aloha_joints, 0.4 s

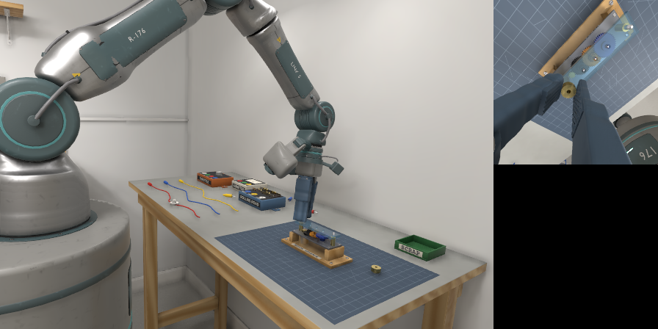R joints 1 44 94 -6 51 -118, 582 -31 76, -16 -8 -98, -84 -51 18, 18. Torso joints 243. Base. Camera 35 -643 344, 52 84 -17, 85 -52 4
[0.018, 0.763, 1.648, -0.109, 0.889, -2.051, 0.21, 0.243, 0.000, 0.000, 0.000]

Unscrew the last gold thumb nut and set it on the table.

[-0.008, 0.739, 1.700, -0.210, 0.802, -2.528, 0.37, 0.243, 0.000, 0.000, 0.000]
